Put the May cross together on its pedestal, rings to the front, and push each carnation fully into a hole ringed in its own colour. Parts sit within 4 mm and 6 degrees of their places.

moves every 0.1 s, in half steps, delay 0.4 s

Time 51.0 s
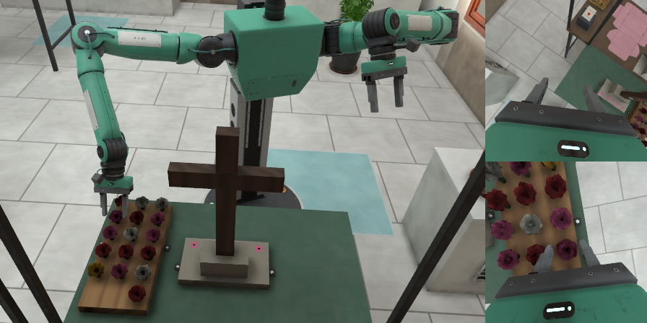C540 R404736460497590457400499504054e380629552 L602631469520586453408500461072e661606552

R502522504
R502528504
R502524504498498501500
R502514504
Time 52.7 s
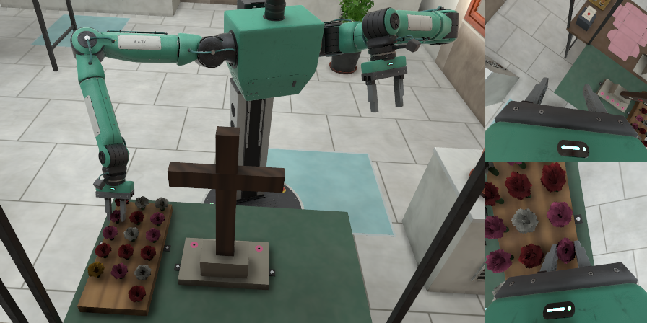C540 R404742460497590457400499504033e380633551 L602631469520586453408500461072e661606552

R518422499
R532426496e500486516
R551432493
R571446488
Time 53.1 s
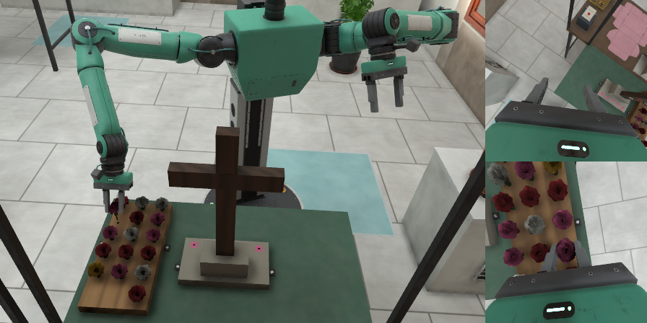C540 R404731460497590457400499504033e380627554 L602631469520586453408500461072e661606553

R588466486
R600488482
R606502481
R609508482
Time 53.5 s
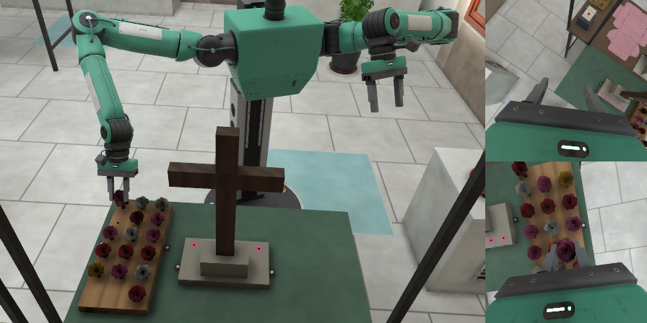C540 R412716459497590457400499504033e380622557 L602631469520586453408500461072e661606552

R609510482
R609510482
R610510481
R610510481
